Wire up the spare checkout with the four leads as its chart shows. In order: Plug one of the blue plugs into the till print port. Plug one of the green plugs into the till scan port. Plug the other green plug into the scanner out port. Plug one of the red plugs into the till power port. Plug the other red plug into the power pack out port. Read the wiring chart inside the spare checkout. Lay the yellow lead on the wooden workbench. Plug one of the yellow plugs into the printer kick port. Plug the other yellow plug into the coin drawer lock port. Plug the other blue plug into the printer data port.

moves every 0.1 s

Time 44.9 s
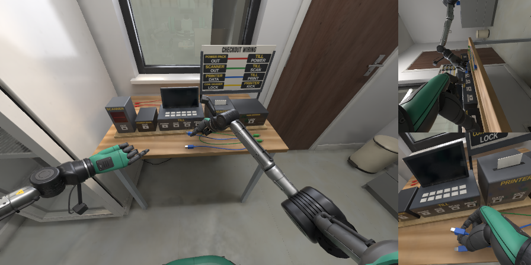C542 R495608367428569495526533591003t516533624i516557626m506545563r490543556l478542551e568591277 L436604333506553585404525491072t515512623i515394624m506456575r490460567l478461560e374560220 E494534

R504490497485514504500i501492497 L499493522503487489500
R504490498485514504500t501510497i502491497 L499495521502487489500
R503492498486513506500t500508497i501492497 L499496520501487489500
R503495499487513507500 L499496520501487489500
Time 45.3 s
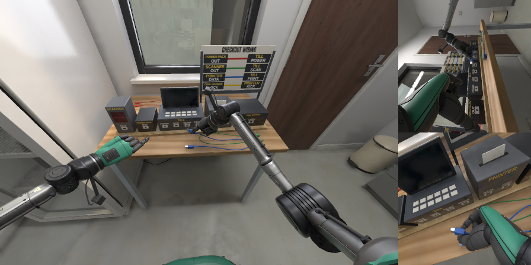C542 R496604366423564496539552576003t516533624i516558626m506545563r490543556l478542551e565590279 L435602342498550586412540475072t515512623i515394624m506456575r490460567l478461560e378568222 E494534

R504499499488514509500t501508498 L499497520501487489500
R504501499488514510500 L500497519500487489500
R504502499489514510500 L500498518499487489500
R503501499489513510500e499504496 L500497519500487489500e509513513
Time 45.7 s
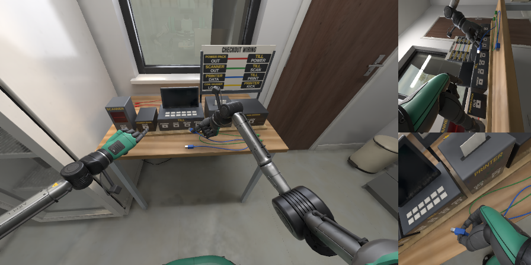C542 R497604366415553503544569558003t516533624i516558625m506545563r490543556l478542551e562592278 L435601350491551585425552460072t515512623i515394624m506456575r490460567l478461560e382575226 E494534

R503501499489514510500e506501498 L502499518499488489500e511514514
R504501499489514511500 L504499518498488489500e512514515
R504501499489514511500e502503495 L508501516497489488500e513513517
R503501499489514511500 L512502515496489487500e513513518
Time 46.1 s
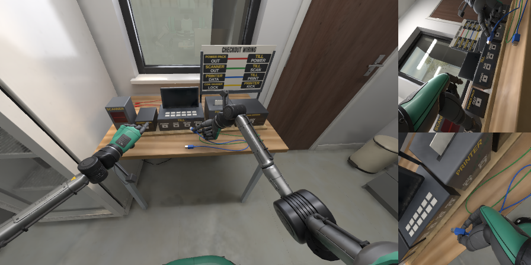C542 R498604366410541513542582538003t516533624i516558625m506545563r490543556l478542551e563593276 L436601357485556582441562447072t515512623i515394624m506456575r490460567l478461560e386580233 E494534

R503501499490514511500e500505494 L514504514495490487500e515513519
R502503498491513511500t500508498i502491498e506504493 L515504514494490488500e517513519
R503505499492513512500 L515504514494491488500
R503507499494514514500 L518504513493491488500
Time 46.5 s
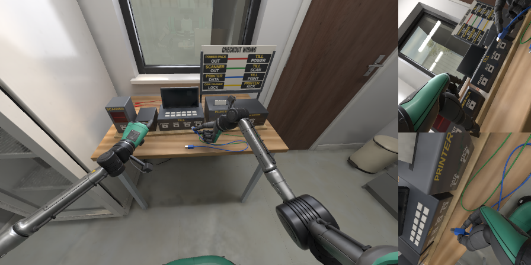C542 R499605366408529526534592519003t516533624i517558626m506545563r490543556l478542551e565595273 L442603363485565575461566436072t515512623i515394624m506456575r490460567l478461560e393585240 E494534

R503508499495514515500t500509498i501490497 L523504511492492487500
R503508499496514514500e503511482 L528502510491493487500
R503508499495514514500e508508484 L534502508490495488500
R503508500495514514500e504509483 L538501507490496488500
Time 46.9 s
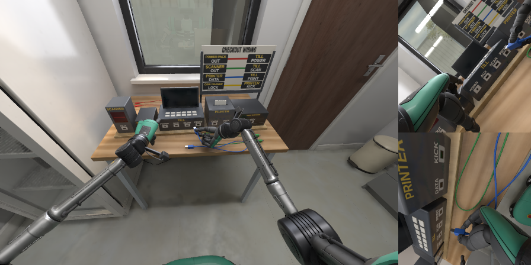C542 R501607366411513543518598508003t515533625i516557626m506545563r490543556l478542551e565599266 L453605367490575565479562425072t515512623i515394624m506456575r490460567l478461560e402589248 E494534

R502509502495514515500e499509483 L540501506490496488500
R500510506496514514500e501506489 L539501505490496489500
R499512517498509509500e500498503 L534501504490497490500
R498513526499504504500e498491517 L529501503492498492500
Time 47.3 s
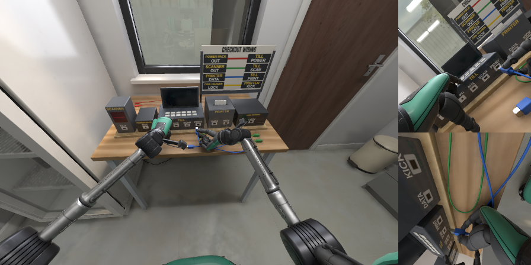C542 R501611370418501557501600500003t515533625i516557626m506545563r490543556l478542551e565601263 L468606368499585553492553416072t515512623i515394624m506456575r490460567l478461560e413592257 E494534

R498508522t501512497i502487496e498491517 L518500502495499495500
Rt501514496i502485495
Rt501516495i502483494
Rt501511497i502489496
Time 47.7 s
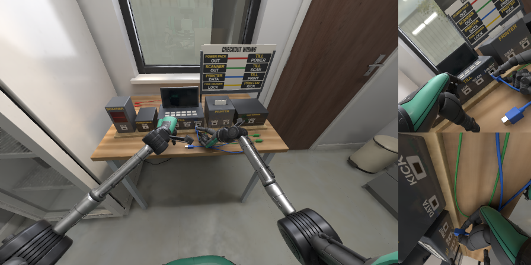C542 R501613375419500558500600500002t515533625i516557626m506545563r490543556l478542551e565599267 L473607368503587549495549413072t515512623i515394624m506456575r490460567l478461560e416592259 E494534

L500499500
hold
R500500501
R502499502498501500500
